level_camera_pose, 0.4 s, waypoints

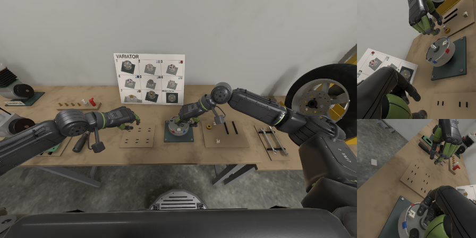R 38 462 322, -5 100 1, -100 -5 0, 13, tips 17 27 106, 17 66 108, 6 43 74, -10 41 66, -22 39 59. L -201 444 315, 8 95 30, -79 24 -56, 8, tips 15 -31 124, 15 -63 125, 6 -44 74, -10 -40 66, -21 -39 60. Base. Head -1 51. Camera 1352, 0 78 62, 100 0 0
R509616331495600501400495500013t500500500i500500500m500500500r500500500l500500500 L450611329508595530421524444008t500500500i500500500m500500500r500500500l500500500 B500500500 E500500

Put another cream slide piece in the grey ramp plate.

R533616327497600501400497509012t500501500l501500500 L450611329508595529420523445008i500499501 E502499
